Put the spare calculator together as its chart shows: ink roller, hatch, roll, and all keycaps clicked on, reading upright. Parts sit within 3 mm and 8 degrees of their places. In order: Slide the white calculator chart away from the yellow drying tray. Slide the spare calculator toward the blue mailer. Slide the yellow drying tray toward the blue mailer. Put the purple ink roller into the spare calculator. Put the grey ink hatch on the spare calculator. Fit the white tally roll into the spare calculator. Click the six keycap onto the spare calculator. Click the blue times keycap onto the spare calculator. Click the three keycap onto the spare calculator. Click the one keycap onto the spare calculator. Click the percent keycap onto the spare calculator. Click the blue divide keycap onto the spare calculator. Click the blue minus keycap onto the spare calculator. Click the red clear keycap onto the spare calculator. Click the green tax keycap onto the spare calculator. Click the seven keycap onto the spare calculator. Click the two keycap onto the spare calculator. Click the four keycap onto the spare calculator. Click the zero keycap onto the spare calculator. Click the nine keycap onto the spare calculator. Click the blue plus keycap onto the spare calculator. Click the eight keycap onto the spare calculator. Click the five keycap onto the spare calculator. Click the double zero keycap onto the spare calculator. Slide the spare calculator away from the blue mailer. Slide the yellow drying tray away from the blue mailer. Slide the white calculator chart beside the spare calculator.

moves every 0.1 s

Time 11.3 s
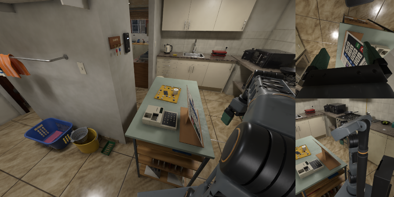C535 R601589330501600500400501491094e546542267

hold
B500500498
B500500494
B500500487
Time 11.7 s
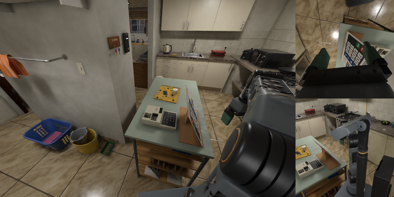C535 R601589330501600500400501491094e546542267

B500500480
B500500474
B500500468
B500500462
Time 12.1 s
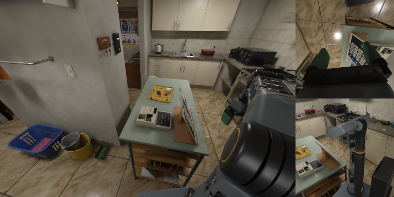C535 R601589330501600500400501491094e545542267

R501500500 B500500456
B500500451
B500500446
R500500499 B500500442
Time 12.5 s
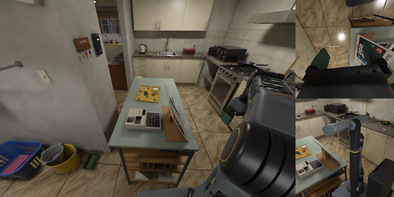C535 R601589330501600500400501491094e545542267

B500500437
B500500433
B500500429
B500500425
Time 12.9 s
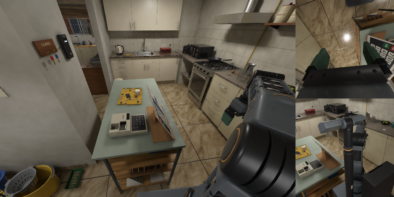C535 R601589330501600500400501491094e545542267

B500500422
B500500419
B500500417
B500500415
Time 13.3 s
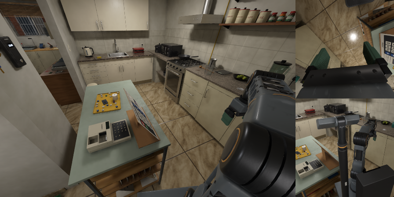C535 R601589330501600500400501491094e545542267

R501500500 B500500414
B500500413
B500500413
B500500413
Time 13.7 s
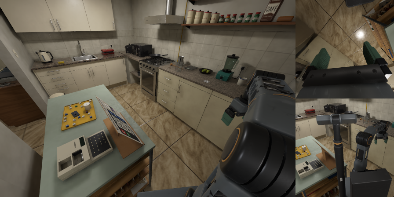C535 R602589330501600500400501491094e545542267

B500500414
B500500415
B500500417
B500500419
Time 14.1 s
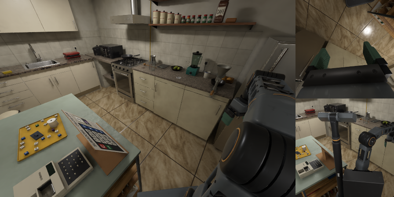C535 R602589330501600500400501491094e545542267

B500500421
B500500424
B500500428
B500500432
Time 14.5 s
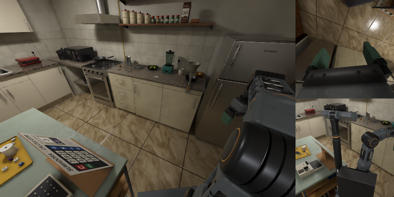C535 R601589330501600500400501491094e545542267

R499500500 B500500436
B500500441
B500500446
B500500451
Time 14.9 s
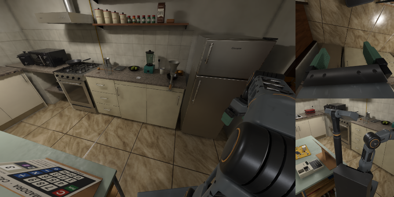C535 R601589330501600500400501491094e545542267

B500500456
B500500462
B500500468
B500500474
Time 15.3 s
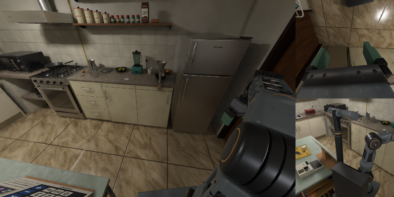C535 R601589330501600500400501491094e545542267

B500500480
R499500501 B500500487
B500500493
B501500499
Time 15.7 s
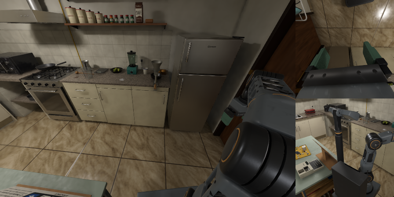C535 R601589330501600500400501491094e546542267

B505500503
B510500508
B516500512
B521500516
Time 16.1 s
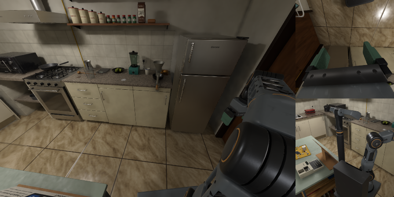C535 R601589330501600501400501491094e546542267

B526501519
B531501523
B537501526
B541501528
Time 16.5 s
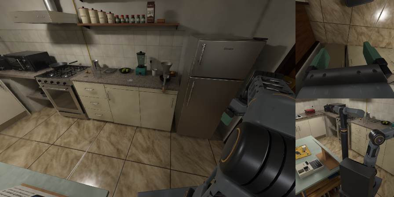C535 R601589330501600501400501491094e546542267

B546501532
B550502535
R499500501 B554502538
B557502540
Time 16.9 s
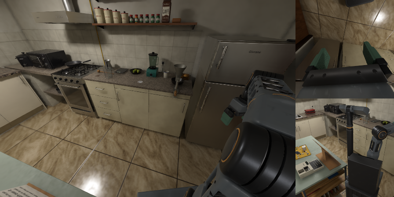C535 R601589330501600500400501491094e546542263

B561502541
R500500501 B564503545
B567503547
B569503547
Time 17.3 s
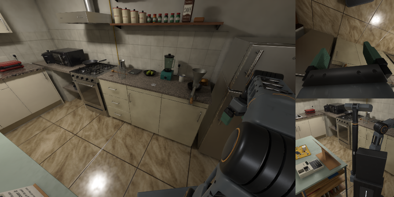C535 R601589331501600500400501491094e546542263

B571503548
B573504551
B574504552
B575504551
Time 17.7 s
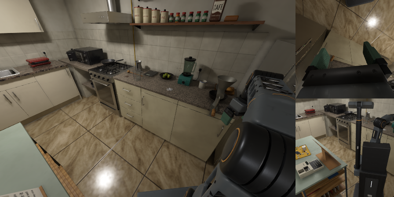C535 R601589331501600500400501491094e546542262

B575504550
B575504551
B575504551
B574504551
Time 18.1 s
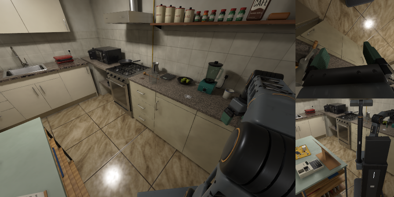C535 R601589331501600500400501491094e546542263

B573503550
B571503548
B569503548
B567503547
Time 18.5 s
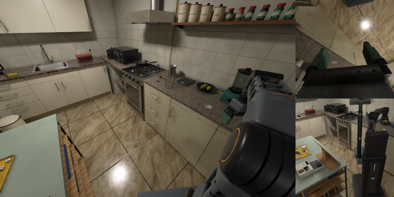C535 R601589331501600500400501491094e546542267

B565503544
B561503543
B558503540
B554502536
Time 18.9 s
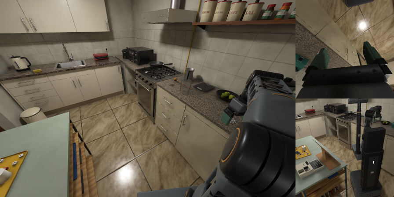C535 R601589331501600500400501491094e546542264

B550502533
B546502532
B542502529
B537501524
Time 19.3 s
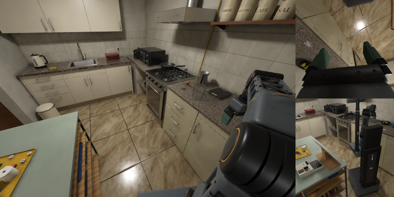C535 R601589331501600500400501491094e546542264

B532501520
B527501518
R501500499 B522501514
B516501510
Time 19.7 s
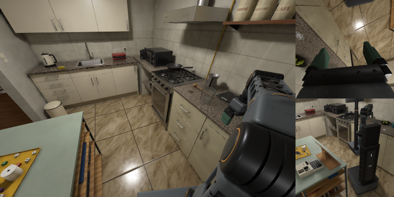C535 R601589330501600500400501491094e546542266

B511501506
R500499499 B505501504
hold
hold
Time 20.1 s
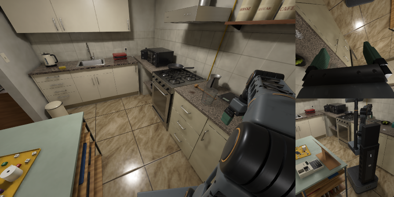C535 R601589330501600500400501491094e546542267

hold
hold
hold
hold
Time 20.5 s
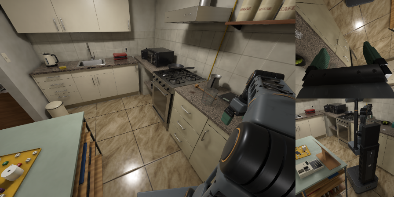C535 R601588330501600500400501491094e546542267

hold
hold
B500500500
B501500501
B502500505
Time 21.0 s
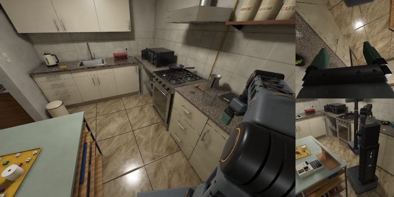C535 R601588330501600500400501491094e546542267

B504500512
B506500518
B508500523
B510500528
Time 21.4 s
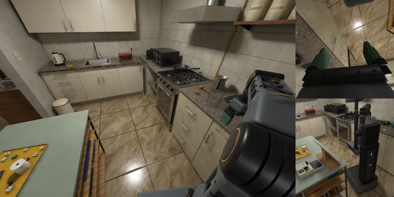C535 R601588330501600500400501491094e546542267

B513500534
R499500501 B515500539
B516501543
B517501549
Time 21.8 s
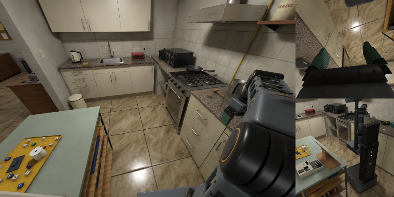C535 R601589331501600500400501491094e546542267

B519501553
B521501558
B523501562
B524501567
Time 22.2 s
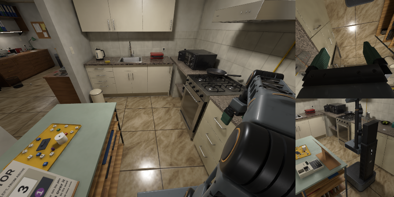C535 R601588331501600500400501491094e546542267

B525502570
B526502574
B527502576
B528502578
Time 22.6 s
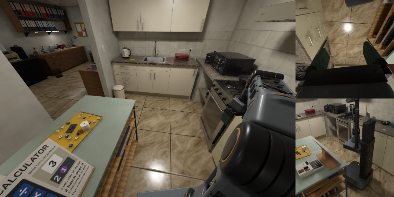C535 R601589331501600500400501491094e546542267

B529502581
R499500501 B529502583
B529503585
B530503587
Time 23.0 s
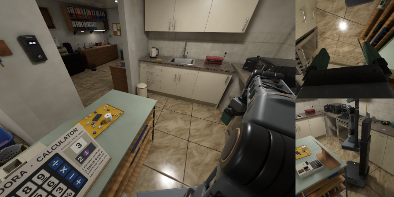C535 R601589331501600500400501491094e546542267

B530503585
B530503584
B530503584
B530503583
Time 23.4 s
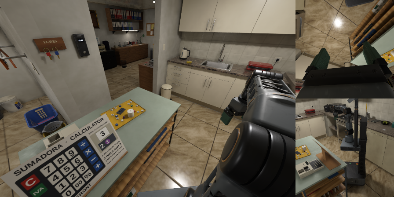C535 R601589331501600500400501491094e546542267

B529503582
B529503580
B528503578
R500500500 B527503574
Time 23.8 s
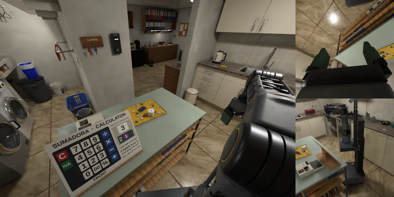C535 R601589331501600500400501491094e546542267

B526502571
B525502567
B523502565
B522502562
